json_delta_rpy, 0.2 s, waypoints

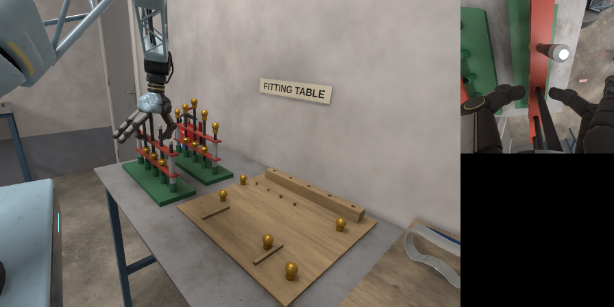R 464 636 168, -14 -2 -99, -98 -12 14, 41, tips 0 -33 158, 30 124 157, 0 31 160, -30 125 157. Camera 219 -256 466, 52 78 -36, 84 -54 4

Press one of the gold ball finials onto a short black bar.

{"arm": {"position": {"x": 0.1, "y": -0.5, "z": 4.8}, "thumb": {"thumb_x": 0.0, "thumb_y": 0.1, "thumb_z": 0.1}, "index": {"index_x": 0.0, "index_y": -0.2, "index_z": 0.3}, "middle": {"middle_x": 0.0, "middle_y": 0.7, "middle_z": -0.1}, "ring": {"ring_x": 0.0, "ring_y": -0.2, "ring_z": 0.1}}}
